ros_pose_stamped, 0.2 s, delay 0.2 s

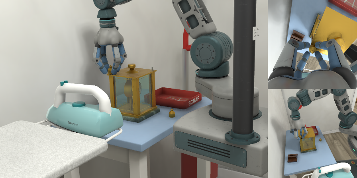R 599 0 191, -1 0 -100, -96 27 1, 30, tips 0 -25 157, 25 0 157, 0 25 158, -25 0 157. Base. Camera -613 1124 560, 67 -69 -26, -72 -69 -4
pose: {position: {x: 0.5986, y: -0.0004, z: 0.1913}, orientation: {x: 0.604, y: -0.797, z: -0.001, w: 0.005}}
gripper: {position: 0.0304}
thumb: {thumb_x: 0.0000, thumb_y: -0.0246, thumb_z: 0.1571}
index: {index_x: 0.0248, index_y: 0.0000, index_z: 0.1573}
middle: {middle_x: 0.0000, middle_y: 0.0248, middle_z: 0.1578}
ring: {ring_x: -0.0250, ring_y: 0.0000, ring_z: 0.1569}
base: {forward: 0.0000, left: 0.0000, turn_left: 0.000}

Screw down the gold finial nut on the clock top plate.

pose: {position: {x: 0.5984, y: -0.0011, z: 0.1912}, orientation: {x: 0.582, y: -0.813, z: -0.001, w: 0.005}}
gripper: {position: 0.0198}
thumb: {thumb_x: 0.0000, thumb_y: -0.0206, thumb_z: 0.1571}
index: {index_x: 0.0198, index_y: 0.0000, index_z: 0.1573}
middle: {middle_x: 0.0000, middle_y: 0.0188, middle_z: 0.1568}
ring: {ring_x: -0.0210, ring_y: 0.0000, ring_z: 0.1569}
